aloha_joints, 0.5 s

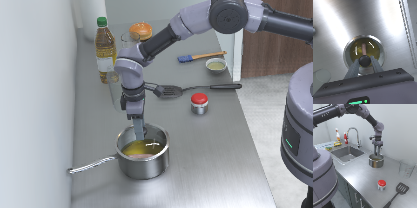R joints 9 65 63 -17 64 -18, 609 -92 140, -4 1 -100, 15 99 0, 40. Torso joints 362. Camera 612 1128 1254, -4 -77 -64, -99 10 -6
[0.159, 1.128, 1.108, -0.297, 1.110, -0.313, 0.37, 0.362]

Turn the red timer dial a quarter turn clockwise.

[0.160, 1.129, 1.110, -0.296, 1.107, -0.312, 0.64, 0.361]
